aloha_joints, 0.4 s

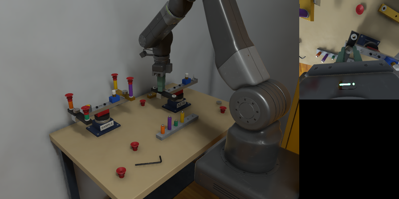R joints 7 41 89 0 50 149, 539 -122 936, 0 0 -100, 42 -91 0, 24. Torso joints 487. Base. Camera -165 622 1380, 65 -62 -44, -70 -72 -2
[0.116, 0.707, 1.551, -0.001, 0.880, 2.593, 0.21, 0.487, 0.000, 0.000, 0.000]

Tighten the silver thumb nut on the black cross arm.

[0.116, 0.707, 1.551, -0.001, 0.882, 2.882, 0.35, 0.488, 0.000, 0.000, 0.000]
